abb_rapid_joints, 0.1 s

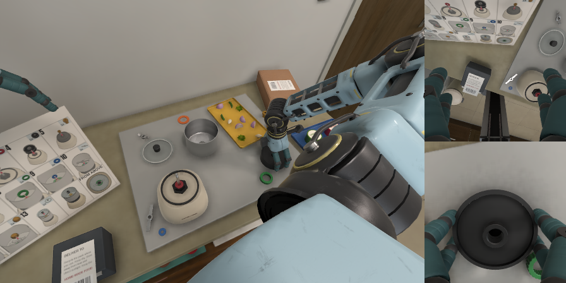R joints 26 103 -74 110 -106 50 49, 244 -538 36, -10 -17 -98, -86 51 0, 87, tips 18 -52 132, 19 52 132, -19 52 132, -19 -52 132. L joints 110 -13 -105 22 -65 101 -55, 578 1 380, 0 0 -100, 0 -100 0, 112, tips 19 66 131, 19 -66 131, -19 -66 131, -19 66 131. Torso joints 818. Base. Head -46 50. Camera 106 -59 653, 44 -46 -77, -72 -69 0
T_ROB_R: MoveAbsJ [26.2,103.0,-73.9,109.8,-105.8,50.3,49.2], vmax, fine, tool0;
T_ROB_R: g_MoveTo 87.2;
T_ROB_R: Set_thumb [18.5,-51.7,131.6];
T_ROB_R: Set_index [18.6,51.7,132.3];
T_ROB_R: Set_middle [-18.6,52.1,131.5];
T_ROB_R: Set_ring [-18.6,-52.5,132.0];
T_ROB_L: MoveAbsJ [110.4,-12.5,-104.7,22.2,-64.9,101.4,-55.3], vmax, fine, tool0;
T_ROB_L: g_MoveTo 111.7;
T_ROB_L: Set_thumb [18.6,66.1,131.0];
T_ROB_L: Set_index [18.6,-66.1,131.0];
T_ROB_L: Set_middle [-18.6,-66.1,131.0];
T_ROB_L: Set_ring [-18.6,66.1,131.0];
Set_torso [818.0];
Set_base [0.0,0.0,0.0];
Set_head [-46.4,50.4];

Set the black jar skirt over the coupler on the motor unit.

T_ROB_R: MoveAbsJ [26.4,103.6,-73.6,110.3,-105.4,50.7,49.0], vmax, fine, tool0;
T_ROB_R: g_MoveTo 72.2;
T_ROB_R: Set_thumb [18.3,-41.1,132.7];
T_ROB_R: Set_index [18.6,34.5,133.4];
T_ROB_R: Set_middle [-18.6,32.7,132.7];
T_ROB_R: Set_ring [-18.6,-33.3,133.7];
T_ROB_L: MoveAbsJ [110.4,-12.5,-104.7,22.3,-64.9,101.3,-55.3], vmax, fine, tool0;
Set_base [-0.2,-0.1,0.0];
